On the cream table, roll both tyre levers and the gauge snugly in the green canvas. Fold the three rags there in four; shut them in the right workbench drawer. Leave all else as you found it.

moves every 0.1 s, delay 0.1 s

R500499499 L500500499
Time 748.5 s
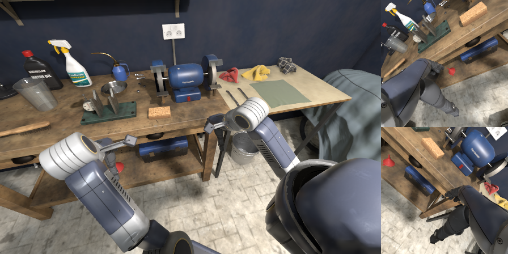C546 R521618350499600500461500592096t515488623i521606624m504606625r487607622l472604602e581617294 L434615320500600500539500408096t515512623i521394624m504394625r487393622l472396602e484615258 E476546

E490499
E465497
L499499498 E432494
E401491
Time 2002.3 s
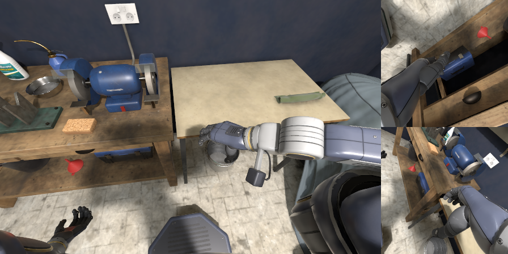C553 R515608307486598510421483559080t515500625i521594625m504594626r488594622l472596607e618548269 L383664278478500598500400500000t564404580i523422604m505419610r487424605l469433590e473630233 E492553

L502496488
hold
hold
L500501500
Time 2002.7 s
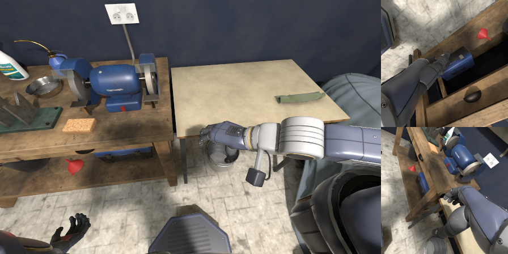C553 R515608307486598510421483559080t515500625i521594625m504594626r488594622l472596607e618548269 L384663274478500598500400500000t564404580i523422604m505419610r487424605l469433590e473630234 E492553

hold
hold
hold
hold
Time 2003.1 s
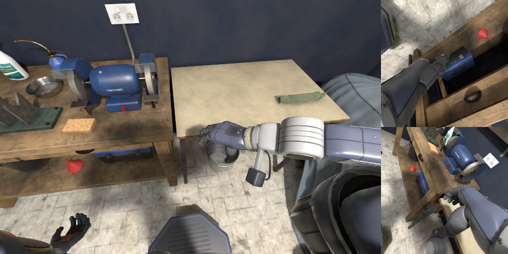C553 R515608307486598510421483559080t515500625i521594625m504594626r488594622l472596607e618548269 L384663274478500598500400500000t564404580i523422604m505419610r487424605l469433590e473630234 E492553

hold
L499500499
hold
hold
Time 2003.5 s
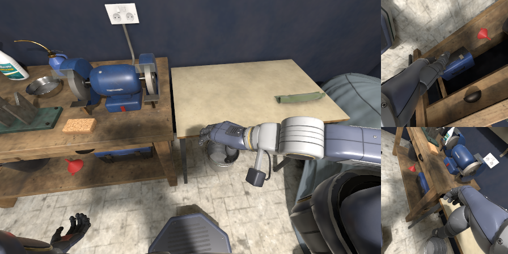C553 R515608307486598510421483559080t515500625i521594625m504594626r488594622l472596607e618548269 L384663274478500598500400500000t564404580i523422604m505419610r487424605l469433590e473630234 E492553

hold
hold
hold
hold
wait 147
done
